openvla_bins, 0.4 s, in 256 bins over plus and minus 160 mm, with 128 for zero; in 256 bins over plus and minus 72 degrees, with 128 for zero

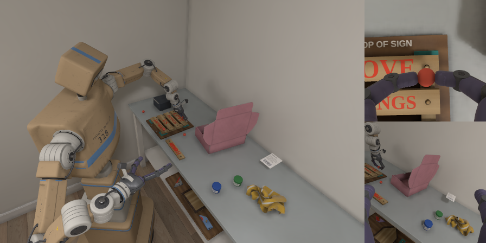R -108 155 804, 55 -44 71, 81 6 -58, 126, tips 0 -74 146, 0 74 147. L 10 -26 1592, 31 60 73, 54 52 -66, 17, tips 0 18 130, 0 -15 131. Base. Camera 1030, 3 -79 -61

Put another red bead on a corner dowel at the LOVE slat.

128 128 128 128 128 128 255 128 128 128 128 128 128 132 144 144 128 128 128 5 128 128 128 128 128 128 128 128 128
